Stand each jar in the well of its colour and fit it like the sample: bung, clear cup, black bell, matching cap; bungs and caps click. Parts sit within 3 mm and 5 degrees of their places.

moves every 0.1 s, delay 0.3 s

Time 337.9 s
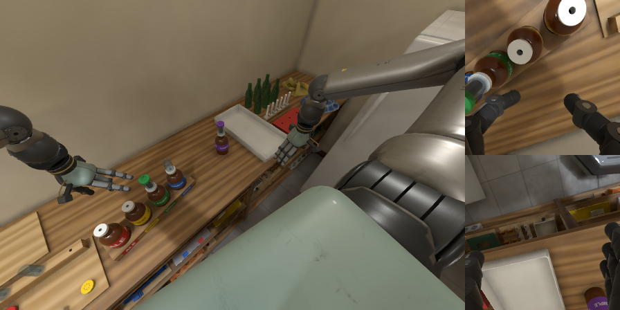C552 R563640360500600500415500448126t500425645i523574647m500574647r477574647e608524317 L379630308500600501402500479047t500533645i523399630m500468647r477398629e368530239

L463517466e488519472
L462517467
L462518467500500500500
L464518467e494518478
L464519467
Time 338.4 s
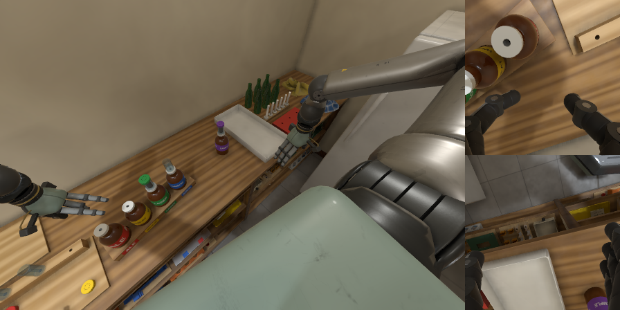C552 R563640360500600500415500448126t500425645i523574647m500574647r477574647e608525317 L357641289500600501402500479047t500533645i523399630m500468647r477398629e360538220

L464519468
L464519468e498514486
L464519468e498517486
L465519468500500500500e499514491
L467518470e500511496
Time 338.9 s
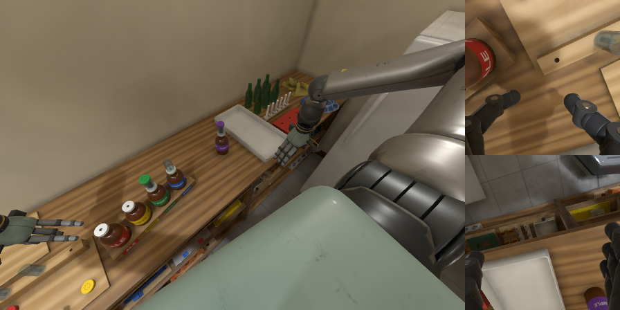C552 R563640360500600500415501448126t500425645i523574647m500574647r477574647e608525318 L338650274500600500402500479047t500533645i523399630m500468647r477398629e357544210

L471517474e499514498
L477516478e500514500
L485513485
L493507493
L499502498
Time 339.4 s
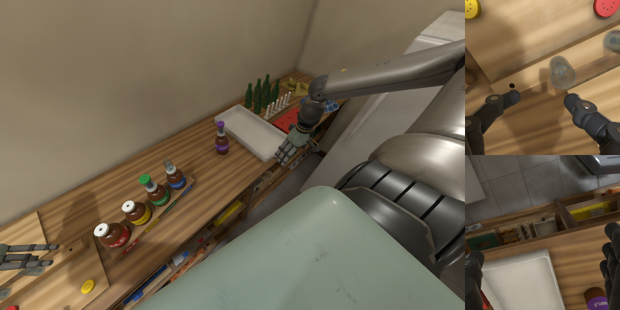C552 R564640360500600500414501448126t500425645i523574647m500574647r477574647e608524318 L319662257501600500402501479047t500533645i523399630m500468647r477398629e357553205

hold
hold
hold
hold
hold
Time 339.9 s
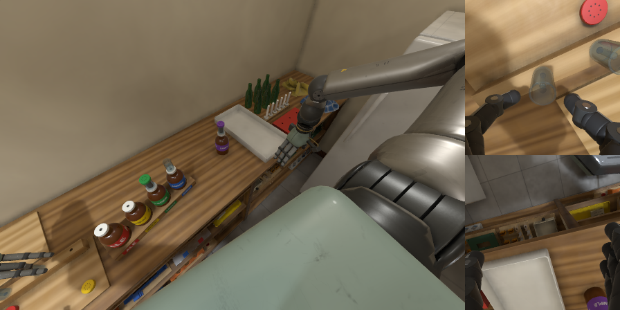C552 R563640360500600500414501448126t500425645i523574647m500574647r477574647e608525318 L315665254500600500402500479047t500533645i523399630m500468647r477398629e357554205

L502499500
hold
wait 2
L500505500t500497500m500504500
L499511500t500495500m500505500
L499515500m500505500
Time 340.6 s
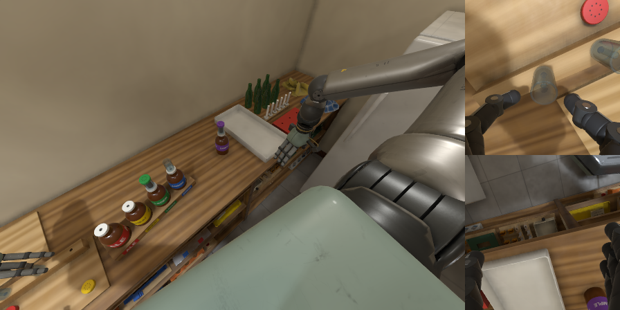C552 R563640360500600500414501448126t500425645i523574647m500574647r477574647e608525318 L316665255500600500402500479047t500533645i523399630m500468647r477398629e357554205

L500515499t500495500m500505500
L501509499t500495500m500505500
L501502499t500495500m500505500
Lt500495500m500505500
Lt500500501m500501500
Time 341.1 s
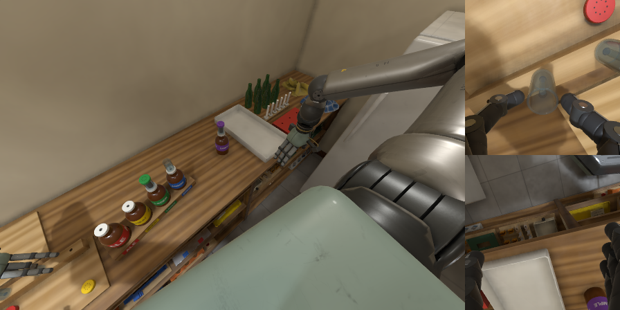C552 R564640360500600500414501448126t500425645i523574647m500574647r477574647e608525318 L315672255501600500402501479037t500528645i523399630m500474647r477398629e358558208

Lt500497499i500499499m500507498r500501501
Lt500492497i500502502m500513495r500506505
L501497499t500489496i500506505m500517494
L501488499i500508506r500506505
L501479499t500489497i500508506m500516495r500506505
